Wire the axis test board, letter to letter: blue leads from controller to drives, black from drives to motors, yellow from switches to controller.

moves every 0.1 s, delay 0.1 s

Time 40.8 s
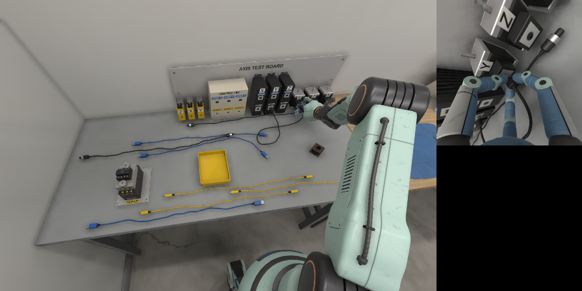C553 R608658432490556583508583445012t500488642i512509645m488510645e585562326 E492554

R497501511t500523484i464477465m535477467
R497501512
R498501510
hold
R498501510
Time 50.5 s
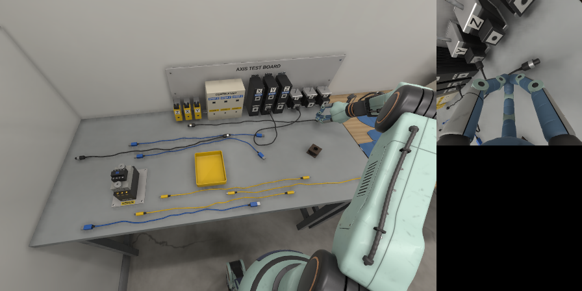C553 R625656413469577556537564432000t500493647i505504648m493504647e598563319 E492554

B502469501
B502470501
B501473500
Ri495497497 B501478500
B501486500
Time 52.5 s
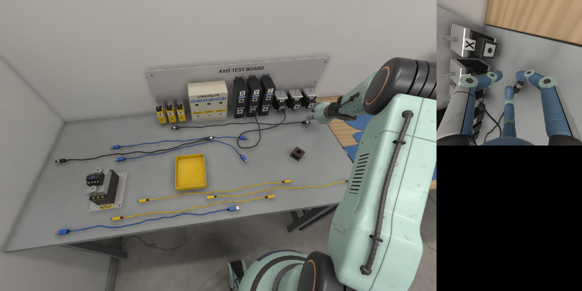C553 R617656415512576563485565425028t500478647i518512647m481511647e580548320 E492554

R491500503497526498500m501500500
R491500503497526498500
R491500503497526499500
R492500504497526500500
R492500504496526501500
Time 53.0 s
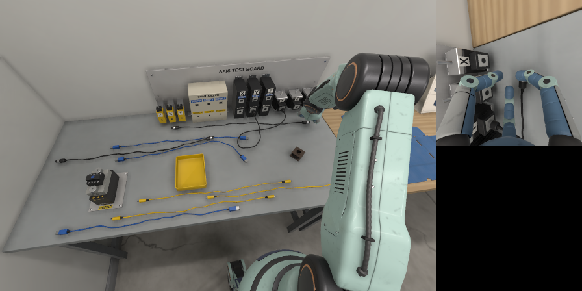C553 R613656416541579546451561438026t500479647i518511647m482511647e568549324 E492554

R492500504497527503500
R493501503497527505500
R494500503497525506500
R494500503498523508500
R494500503498521509500
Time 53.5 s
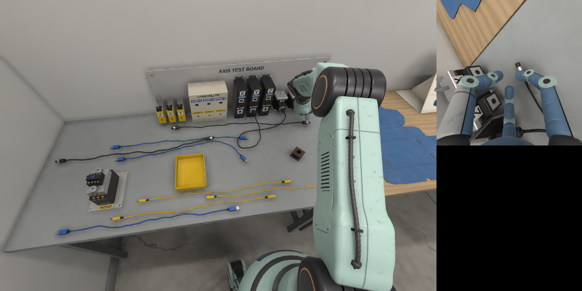C553 R609657417548586519421551467026t500479647i518511647m482511647e564560330 E492554

R494500502498518508500
R494500502499514507500
R493500502499509506500
R493500502499505505500
R495500501500503503500
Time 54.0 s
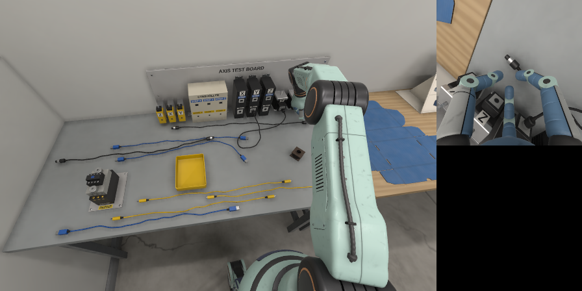C553 R604657417539592506409540485026t500479647i518511647m482511647e564569334 E492554

hold
R500500500
hold
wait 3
R505504495500504499500
R509509490500508499500
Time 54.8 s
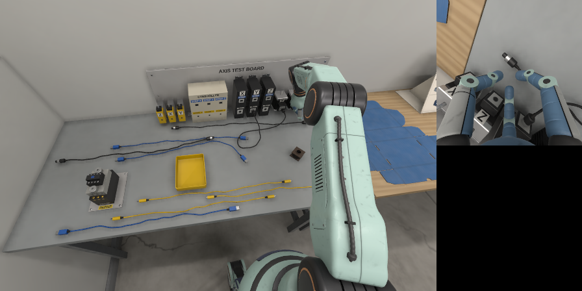C553 R604657417539592506409539487026t500479647i518511647m482511647e565569334 E492554

R509513491500509500500
R508514494500509500500
R506512497
R504509499
R502507499
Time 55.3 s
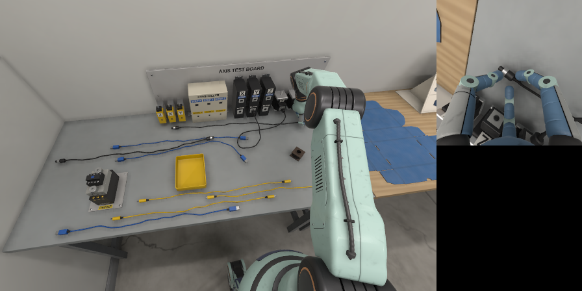C553 R608663414539592501408539499026t500479647i518511647m482511647e567573334 E492554

R501506500
hold
hold
R502502500
R504503500t500501500
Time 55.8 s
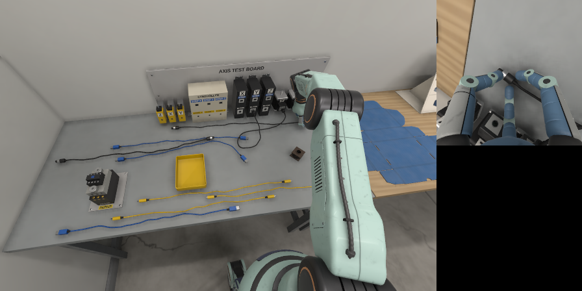C553 R609665414540592501408540499026t500479647i518511647m482511647e567574335 E492554

R505503500
R505503500
R504503500
R503502500t500500501i496497500m504497500
R503502499t500499500
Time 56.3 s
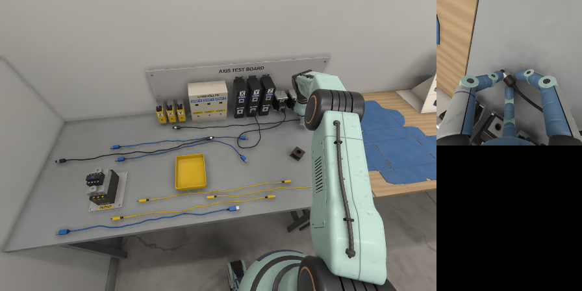C553 R611665414540592501408540499025t500480646i518511647m482511647e568575335 E492554

R504502499i495497500m504497500
R503502500i495497500m501500500
R502501500t500503500i497499499m503499499
R502501500t500507498i494497497m507497497
Rt500510496i490495494m512494494
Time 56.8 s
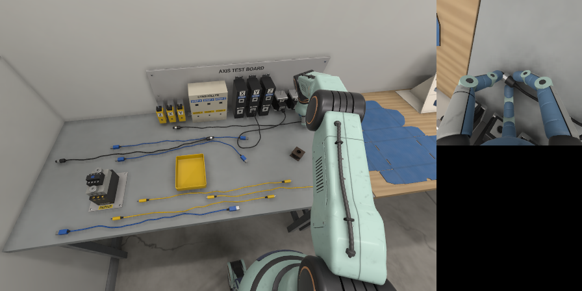C553 R612665414540592501408540499021t500479647i514508647m484508647e569576335 E492554

Ri489494493m513493493
hold
R500499500i490494494
R500496500i490495495
R500493500
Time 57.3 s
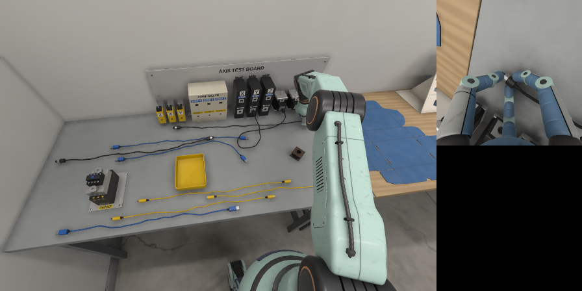C553 R613665413540592500408540499019t500481646i514507646m485508646e569575335 E492554

R500492500
R500489500
R500487500
R500485500
R500484500
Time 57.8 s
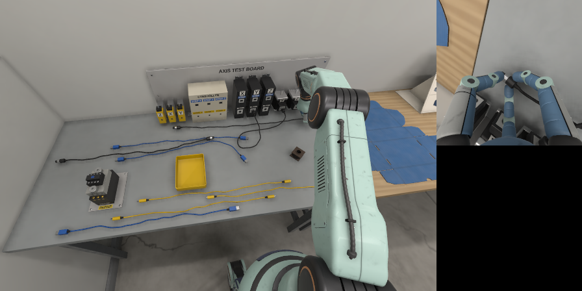C553 R613659413540592501408540499019t500481646i514507646m485508646e569571334 E492554

R500486500
R500490500
R500495500
hold
hold
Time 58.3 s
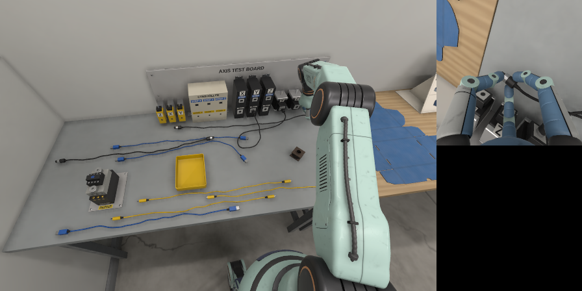C553 R613654413540592501408540499019t500481646i514507646m485508646e568569333 E492554

hold
hold
hold
R499508501500500496500i489496495
R498517501500500493500
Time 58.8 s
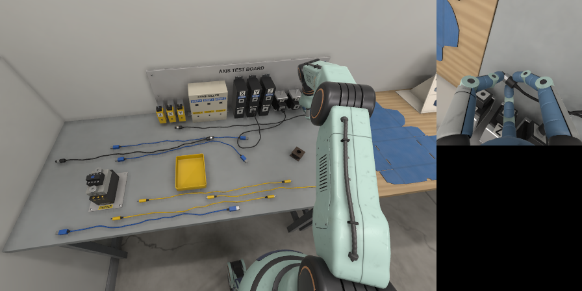C553 R613654414540592501408540499018t500482646i514507646m485508646e568570333 E492554

R498522500500500490500t500504499i487497495m512496495
R499522500500500489500t500502499i487497494m513497494
R499519500500499493500t500501500i487498494
R500513499
R501506499m513497494
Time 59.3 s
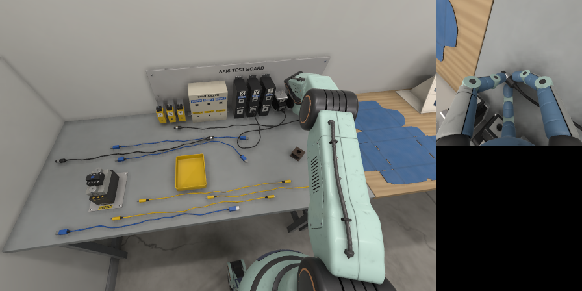C553 R613665414553585501415553499015t500485644i514506646m485506646e564576335 E492554

R500502500i488499494m513498494
hold
R500502500
Rt500501500i490498496m510498496
Ri496500499m504499499
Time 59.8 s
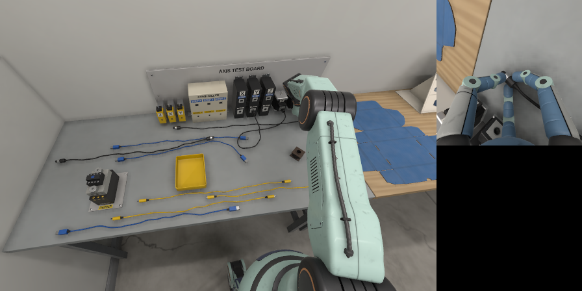C553 R612665414554584501416554499015t500485644i514506646m485506646e564576336 E492554

Rt500499500i501500500m499500500
Rt500497500i502502500m497501500
Rt500494500i504503499m496503499
Rt500491501i506505500m494505500
Rt500490502i506505500m495505500
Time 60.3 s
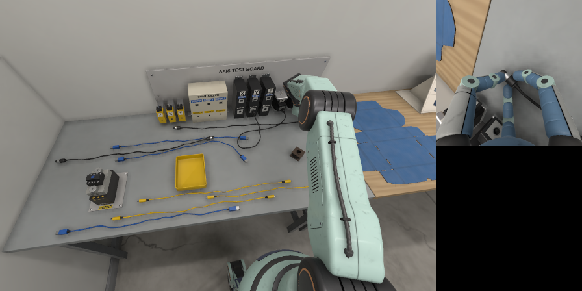C553 R612666414553585501415553498022t500481644i517508645m482508646e564576336 E492554

Ri506505501m496505501
Rt500498501i505505502m496505501
Rt500501501i505505503m497505502
R500501500i504505503m497506502
R500500500i504506502
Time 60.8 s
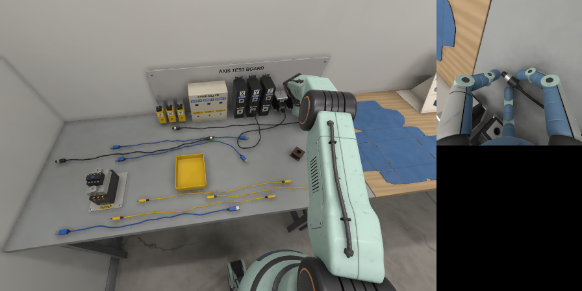C553 R613665414553585501415553499033t500474647i521511646m479511646e564576336 E492554

R500498500i504506502m497505502
R498494500
R497489500
R496483500i499499500m500499500
R495482500i498497499m502497499
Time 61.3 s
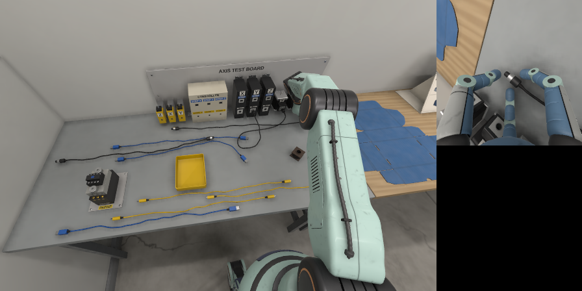C553 R612661414553585501415553499040t500475647i525516648m476516648e564572335 E492554

R496489499i497496499
hold
hold
hold
R500494497
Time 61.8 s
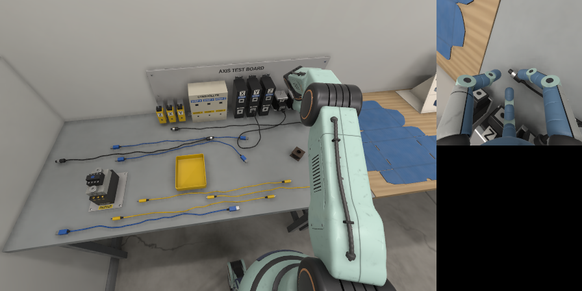C553 R610657413553585501415553498035t500475647i522513647m478513647e563570334 E492554

R501487494
R502482491
R501483490
R501489494
hold
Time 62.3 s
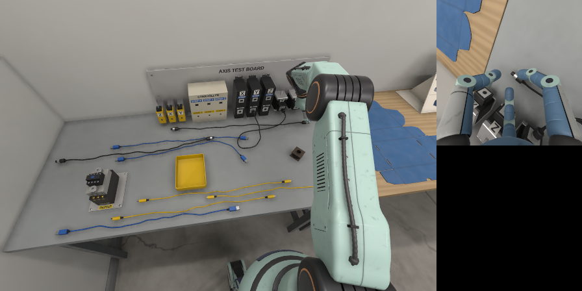C553 R611650410553585501415553499035t500475647i522513647m478513647e563561331 E492554

R500500500
hold
hold
hold
B500502500
B500508500
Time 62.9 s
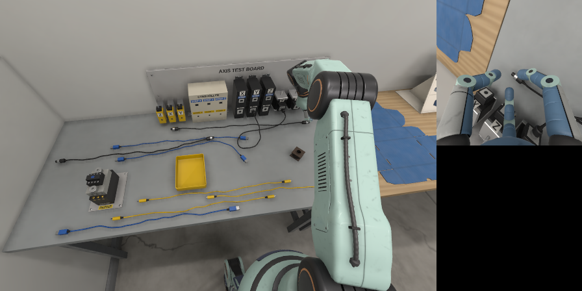C553 R611650410553585501415553499035t500475647i522513647m478513647e563561331 E492554

B500517500
B500524500
B501528500
B501529500
B500528500
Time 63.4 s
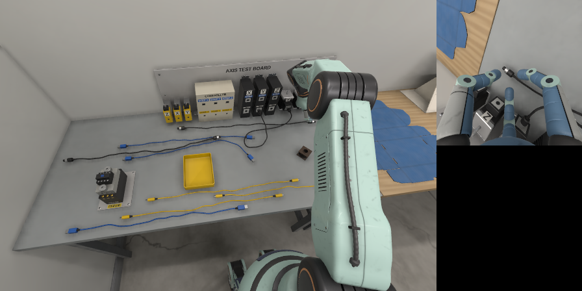C553 R611650410553585501415553499035t500475647i522513647m478513647e561561331 E492554

B500524500
B500516500
B500508500
hold
R502501500
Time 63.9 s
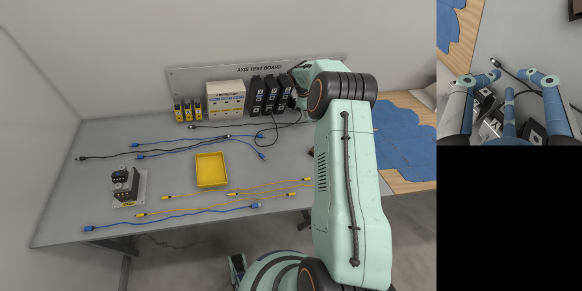C553 R611650410553585501415553499035t500475647i522513647m478513647e563561331 E492554

hold
hold
hold
hold
R508503504500500502500t500503500i498499500m502498500
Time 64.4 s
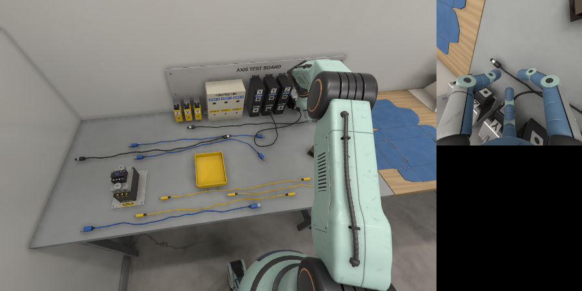C553 R611650409553585501415553498035t500475647i522513647m478513647e563561331 E492554

R517507508500499504500t500503499i497498499m503498499
R525511511500498507500t500506498i492496497m508495497
R528511513500498509500t500502499i498499499m502499499
R525510512500498508500t500504499i496498499m504498499
R519508509500499506500t500499501i501501501m499501501
